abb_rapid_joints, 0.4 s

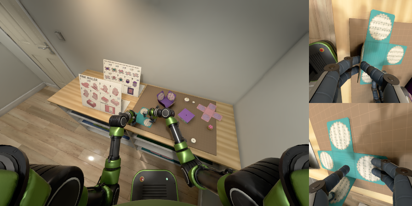R joints -18 6 97 51 -60 123, 544 54 47, 17 39 -91, -36 -83 -42, 45, tips 0 -32 146, 12 31 146, -12 31 146. L joints -3 -9 123 19 -65 159, 499 159 79, 21 -9 -97, 89 -39 23, 0, tips 0 7 145, 12 -6 147, -12 -7 146. Torso joints 628. Base. Head 0 52. Camera 108 0 807, 62 0 -79, 0 -100 0
T_ROB_R: MoveAbsJ [-18.0,6.1,96.8,51.2,-60.4,122.8], vmax, fine, tool0;
T_ROB_R: g_MoveTo 45.2;
T_ROB_R: Set_thumb [0.0,-31.7,145.5];
T_ROB_R: Set_index [11.5,30.6,146.4];
T_ROB_R: Set_middle [-11.5,30.7,146.3];
T_ROB_L: MoveAbsJ [-2.6,-8.6,123.2,18.6,-64.7,158.6], vmax, fine, tool0;
T_ROB_L: g_MoveTo 0.0;
T_ROB_L: Set_thumb [0.0,6.9,145.0];
T_ROB_L: Set_index [11.5,-6.5,146.7];
T_ROB_L: Set_middle [-11.5,-7.3,146.3];
Set_torso [627.7];
Set_base [0.0,0.0,0.0];
Set_head [-0.1,51.7];

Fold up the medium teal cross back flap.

T_ROB_R: MoveAbsJ [-23.7,22.1,87.9,33.1,-70.0,143.5], vmax, fine, tool0;
T_ROB_R: g_MoveTo 45.8;
T_ROB_R: Set_thumb [0.0,-31.9,145.5];
T_ROB_R: Set_index [11.5,31.1,146.4];
T_ROB_R: Set_middle [-11.5,30.6,146.2];
T_ROB_L: MoveAbsJ [-8.5,-8.9,125.6,17.5,-63.9,153.0], vmax, fine, tool0;
T_ROB_L: Set_thumb [0.0,-3.6,140.2];
T_ROB_L: Set_index [11.5,2.1,143.2];
T_ROB_L: Set_middle [-11.5,-0.4,143.2];
Set_base [-0.1,0.0,0.0];
